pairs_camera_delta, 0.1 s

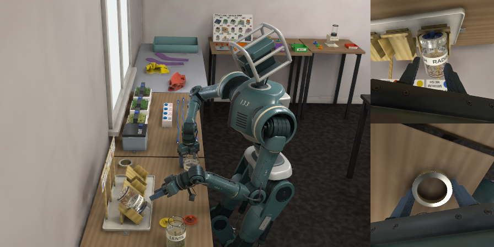R 15 212 2250, -2 90 44, 86 -21 46, 72. L -126 300 1784, -82 45 36, -28 24 -93, 50. Base. Camera 1193, 2 -90 -44

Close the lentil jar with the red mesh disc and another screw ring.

R: position x=+0 y=+1 z=+0 rotation rx=-0.1 ry=-0.1 rz=+0.0 grip=-10 | L: position x=+35 y=+7 z=+7 rotation rx=-20.5 ry=+12.9 rz=+3.5 grip=-16 | base forward=+0 left=+0 turn_left=+0.0
